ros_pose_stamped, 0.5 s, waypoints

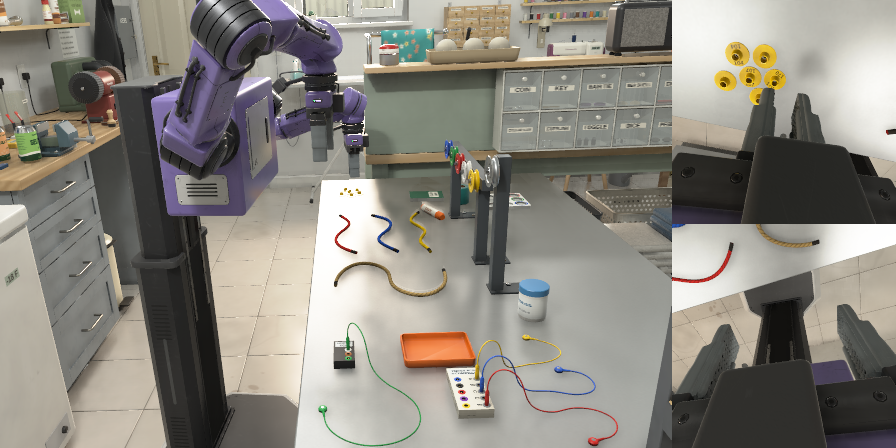R 283 -77 1078, 0 0 -100, 0 -100 0, 94. L 294 466 880, 0 0 -100, 20 -98 0, 19. Base. Camera 455 -1242 1348, -12 93 -35, 99 12 -4
right_pose: {position: {x: 0.2828, y: -0.0771, z: 1.0778}, orientation: {x: -1.000, y: 0.000, z: 0.000, w: 0.001}}
right_gripper: {position: 0.0940}
left_pose: {position: {x: 0.2938, y: 0.4659, z: 0.8804}, orientation: {x: -0.995, y: -0.099, z: -0.002, w: 0.000}}
left_gripper: {position: 0.0190}
base: {forward: 0.0000, left: 0.0000, turn_left: 0.000}

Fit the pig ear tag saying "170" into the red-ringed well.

right_pose: {position: {x: 0.2829, y: -0.0772, z: 1.0778}, orientation: {x: -1.000, y: 0.000, z: 0.000, w: 0.001}}
left_pose: {position: {x: 0.2820, y: 0.4739, z: 0.8193}, orientation: {x: -0.995, y: -0.102, z: -0.002, w: 0.003}}
